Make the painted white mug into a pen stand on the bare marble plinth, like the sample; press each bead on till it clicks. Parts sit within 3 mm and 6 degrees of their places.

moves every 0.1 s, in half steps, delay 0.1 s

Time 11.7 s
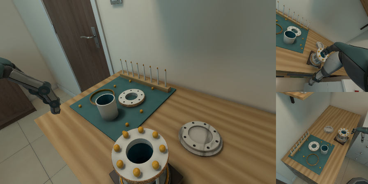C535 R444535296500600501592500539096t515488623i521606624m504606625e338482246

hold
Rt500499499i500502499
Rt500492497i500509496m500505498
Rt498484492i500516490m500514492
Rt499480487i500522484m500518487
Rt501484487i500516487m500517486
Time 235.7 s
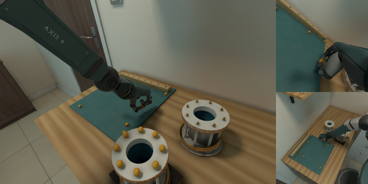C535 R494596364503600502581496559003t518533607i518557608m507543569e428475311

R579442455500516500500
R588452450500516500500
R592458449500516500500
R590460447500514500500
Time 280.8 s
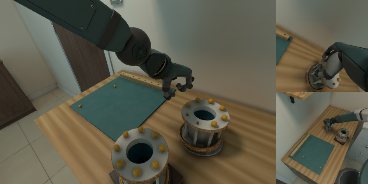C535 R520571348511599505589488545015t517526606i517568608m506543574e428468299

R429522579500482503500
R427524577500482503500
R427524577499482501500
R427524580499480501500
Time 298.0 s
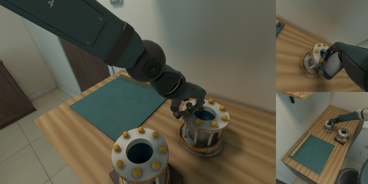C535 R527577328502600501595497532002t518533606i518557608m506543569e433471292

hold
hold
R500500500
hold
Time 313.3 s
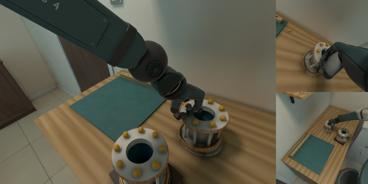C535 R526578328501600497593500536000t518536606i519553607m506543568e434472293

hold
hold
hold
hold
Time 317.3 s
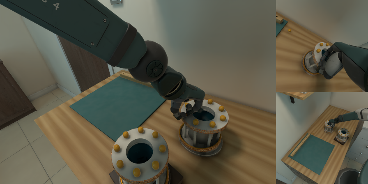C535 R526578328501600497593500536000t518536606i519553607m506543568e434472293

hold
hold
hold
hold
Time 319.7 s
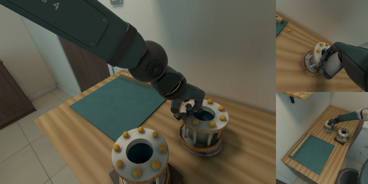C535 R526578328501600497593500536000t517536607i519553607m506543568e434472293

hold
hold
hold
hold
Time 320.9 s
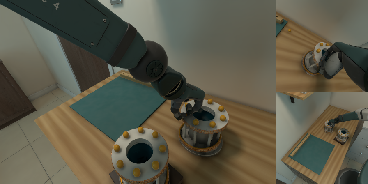C535 R526578328501600497593500536000t517536607i519553607m506543568e434472293

hold
hold
hold
hold
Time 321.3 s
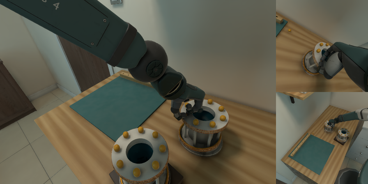C535 R526578328501600497593500536000t517536607i519553607m506543568e434472293

hold
R501502499
R503502497t501502499
R504502496
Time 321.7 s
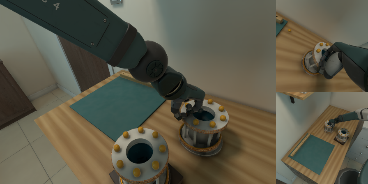C535 R526578328501600497593500536000t517536607i519553607m506543568e434472293

R504502496
hold
hold
hold
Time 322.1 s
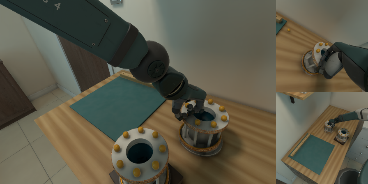C535 R527578327501600497593500536000t518536606i519553607m506543568e435472293

Ri500499500
Rt500501500
Rt500499500i500501500
Rt500497500i500503500
Rt500495500i499505500
Rt500491501i499511500m500500502
Rt500491502i498512501
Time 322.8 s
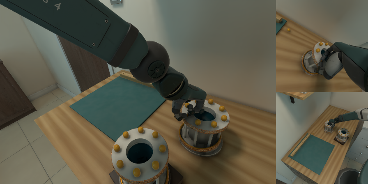C535 R527579327501600497593500536003t518532606i519556606m506543569e435472293

Rt499493501i498510501m500500502
R501500499t500496500i499507501m500500504
R501486501t500500499i500502501
R501468501t500504498i500498500m500500501
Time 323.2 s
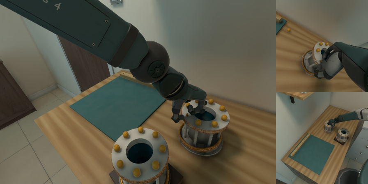C535 R527578327501600497593500536016t517524607i517567607m506543572e435472293

R501456510500498500500i501496500m500500498
R499456523500496500500t500501500i500499500m500500499
R502474545500494500500i500499500m500500501
R502500569501490501500m500500502
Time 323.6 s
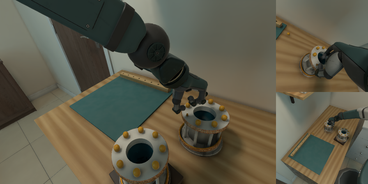C535 R527570329501600497593500537012t517527606i518565607m506543572e432469293

R503526585501490501500
R503540591503488500500t500502500i500498500m500501499
R502550589501488499500t500501500i500500501m500501501
R502554589503488500500t500502500i500498500m500500499
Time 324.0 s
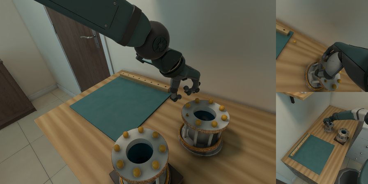C535 R528574346500600498590501544012t517527606i518565607m506543573e435475300

R503554591503490500500t500501500i500501500m500500501
R502554589503490500500t500501500i500500499
R501556585503490500500i500501500
R501558576501492499500
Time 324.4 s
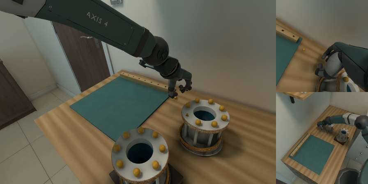C535 R529586365500600499586501551010t517529606i518565607m506543574e440488310

R501556562501494499500
R500552547501496499500
R499542528
R500530514500498500500
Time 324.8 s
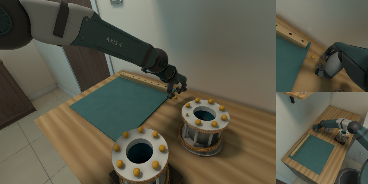C535 R530598378500600499583500555010t517529606i518565608m506544574e444502317

R500518506
hold
hold
hold
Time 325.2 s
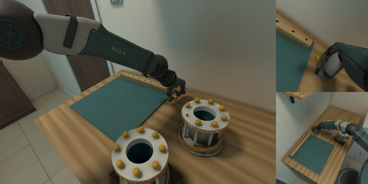C535 R530603380500600499583501556010t517529606i518565608m506544574e444506319

hold
R502504514497492497500
R505508526493484493500
R505514523493484493500
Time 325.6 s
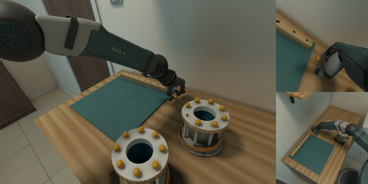C535 R530603382502600498581500559010t517529606i518565608m506544574e444507319

R505516514496490496500
R501520507
R500520503499498499500
R500516500
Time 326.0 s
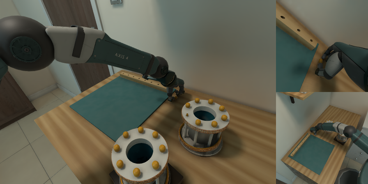C535 R531607385504600495577500564010t517529606i518565608m506544574e445513321

hold
hold
Rt500505500i500496501
hold
Ri500495500
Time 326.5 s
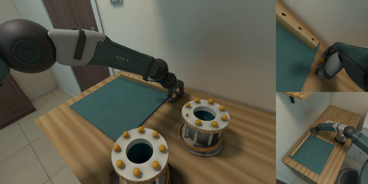C535 R531608385505600495576500565009t517530606i518564607m506544574e445514321

Ri500495500
Rt500501500i500495500
Rt500498499i500499499
Rt500499499m500500498
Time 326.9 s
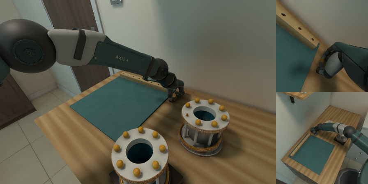C535 R531608385505600495576500565003t517533607i518559608m506544574e445514321

Rt500502499i500498499m500500497
Rm500500497
Rm500500497
R500500500m500500497
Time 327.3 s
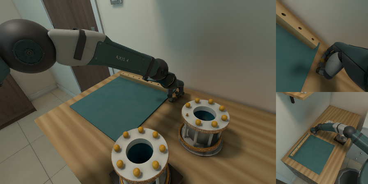C535 R531608385505600495576500565003t517533606i518559607m506544571e445514321

R500494500
R500486500t501501499
R500480500
R499478499
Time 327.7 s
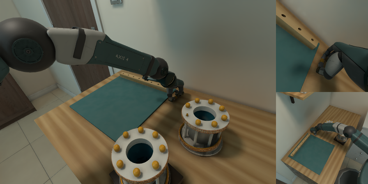C535 R531606385505600495576500565003t517533606i518559608m507544568e445513321

R494476500497496500500
R490472501494490497500
R486472502490482493500
R480478502486476491500
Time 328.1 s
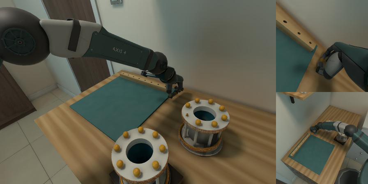C535 R530601385506600493574500567003t518534606i518559608m507544568e444509321

R480486502487476493500
R483492502490480493500
R486496502492484494500
R487496501492484494500
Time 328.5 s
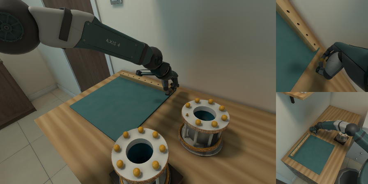C535 R527598385514598486562503578003t518534606i518559608m507544568e442504321

R486498502492482491500
R486500502492482491500
R484500501492482491500
R486498502492482491500
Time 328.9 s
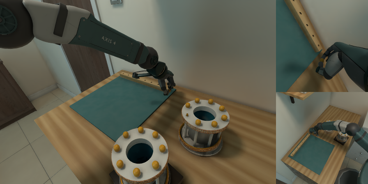C535 R524597385522596482552505585003t518534606i518559608m507544568e440501322

R484500501492482491500
R484502501493484490500
R487500501493484490500
R487498501493484490500
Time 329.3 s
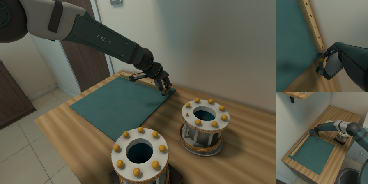C535 R521597386531593480540506591003t518534606i518559608m507544568e438498322

R484500501493484490500
R486500502495484489500
R486500502495484489500
R484500501495484489500t499500500
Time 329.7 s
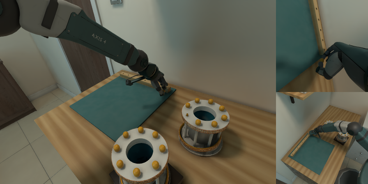C535 R519597386541589480529508595003t518534606i518559608m507544568e436495322

R479500501493480484500
R474500502492474480500
R472500502492472477500
R470502503494474476500
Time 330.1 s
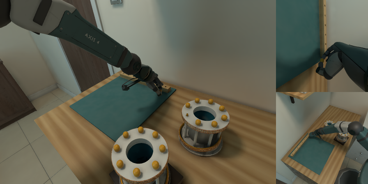C535 R515597387554582483515511598003t518533606i518559608m507544568e434492323

R470500503495476477500
R470502501495478477500
R473502501496480479500
R473504501498482480500
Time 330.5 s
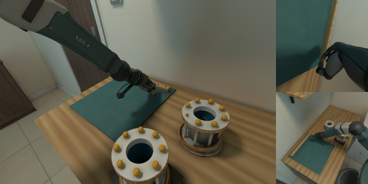C535 R508597387572569491498515599003t517533606i518559608m507544568e430488324

R476508501499486482500
R479510501500488483500
R482512501499490487500
R484514501499492490500
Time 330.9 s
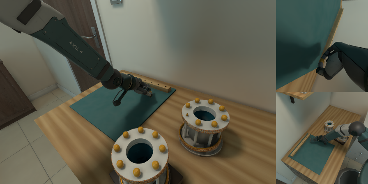C535 R504597388580560498491516598003t517533606i518559608m507544568e429488325

R490516501500496494500
R496516501502498496500
R500514500
R500514500
